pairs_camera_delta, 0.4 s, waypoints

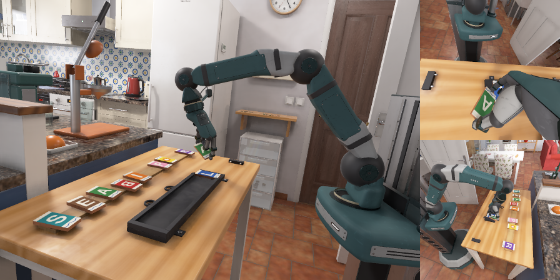R -19 30 896, -10 76 65, 54 59 -61, 49, tips 16 3 125, 15 88 126, 6 45 62. Camera 308, 10 -97 -22

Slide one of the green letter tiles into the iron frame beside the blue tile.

position x=+26 y=+19 z=-20 rotation rx=-13.5 ry=-26.2 rz=-17.8 grip=-15 thumb thumb_x=+0 thumb_y=+9 thumb_z=+0 index index_x=+0 index_y=-10 index_z=+0 middle middle_x=+0 middle_y=+0 middle_z=+0
